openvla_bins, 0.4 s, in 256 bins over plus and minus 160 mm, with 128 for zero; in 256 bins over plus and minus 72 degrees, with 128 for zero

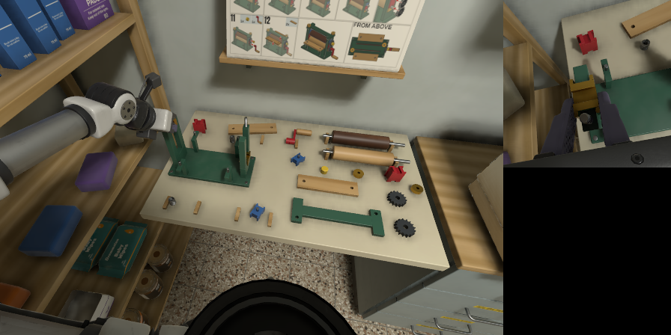R -229 -111 672, 12 2 99, 98 14 -12, 25. Base. Head 10 50. Camera 605, 0 -65 -76

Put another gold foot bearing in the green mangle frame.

128 160 166 128 128 128 1 128 128 128 128 128
